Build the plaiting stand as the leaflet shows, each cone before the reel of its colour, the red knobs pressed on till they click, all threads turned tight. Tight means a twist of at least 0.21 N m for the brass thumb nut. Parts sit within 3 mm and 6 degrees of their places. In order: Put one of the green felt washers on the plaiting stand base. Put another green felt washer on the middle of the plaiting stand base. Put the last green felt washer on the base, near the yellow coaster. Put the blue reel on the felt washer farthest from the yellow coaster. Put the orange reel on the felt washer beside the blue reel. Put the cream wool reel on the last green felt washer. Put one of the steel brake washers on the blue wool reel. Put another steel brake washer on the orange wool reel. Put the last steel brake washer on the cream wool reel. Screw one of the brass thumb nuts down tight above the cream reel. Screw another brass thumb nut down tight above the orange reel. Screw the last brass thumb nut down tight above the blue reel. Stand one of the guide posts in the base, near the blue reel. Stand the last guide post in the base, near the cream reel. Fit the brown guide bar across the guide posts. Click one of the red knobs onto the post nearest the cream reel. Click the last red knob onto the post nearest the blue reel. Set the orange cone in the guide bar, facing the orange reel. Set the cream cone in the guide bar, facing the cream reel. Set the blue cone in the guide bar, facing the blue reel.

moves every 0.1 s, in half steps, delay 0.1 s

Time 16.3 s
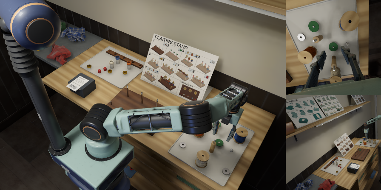C544 R597755438499600500583500444058e543651379

R500544500
R500528500
R500512500
hold
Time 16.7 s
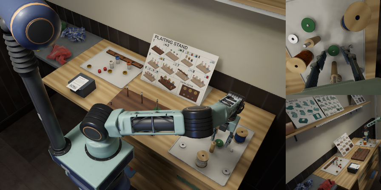C544 R597765438499600500583500444058e545657380

R500500500
hold
R500500500500500500481
hold
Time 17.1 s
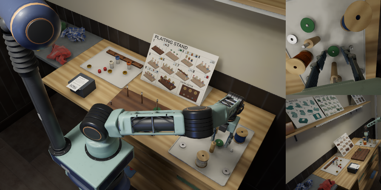C544 R597766438500600500583500444058e545657380

hold
hold
hold
hold
R500496500500500500495
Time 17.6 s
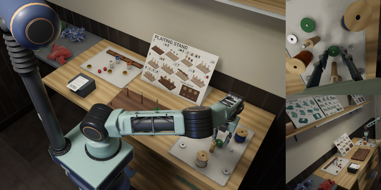C544 R597766438500600500583500444043e545657380

R500480500
R496458502
R483432511
R463418524
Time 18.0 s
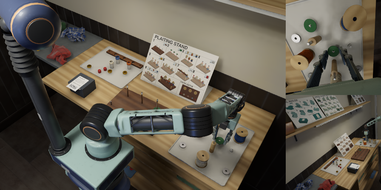C544 R596759439500600500583500444043e544654379

R434430543
R407452563
R396470572
R392476574e481450538
